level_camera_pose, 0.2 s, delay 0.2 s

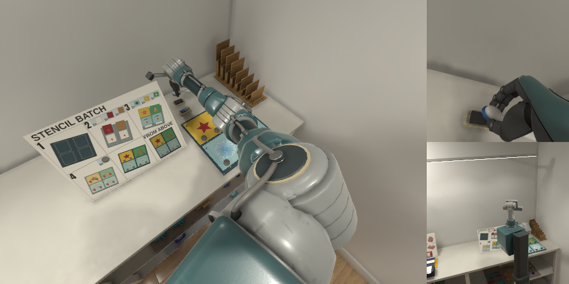R -185 594 687, 0 100 0, -23 0 97, 16, tips 15 28 124, 24 59 126, 6 59 125, -10 43 56, -22 42 51. Base. Head -49 57. Camera 672, 0 84 54, 100 0 0
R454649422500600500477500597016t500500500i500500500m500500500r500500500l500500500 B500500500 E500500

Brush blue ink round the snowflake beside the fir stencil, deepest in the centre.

R454649422500600500476500597001t504517495i497486494m500497498l501500501
